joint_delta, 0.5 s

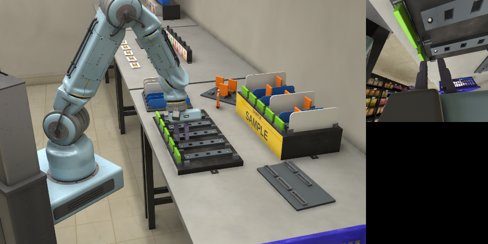R joints 59 24 38 133 -64 50 -48, 343 -213 91, -16 -25 -96, 82 -57 1, 20. Torso joints 468. Base. Camera -619 -1114 765, 67 61 -42, 67 -74 -1

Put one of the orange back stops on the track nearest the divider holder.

R404593546325603543549500 B500500500
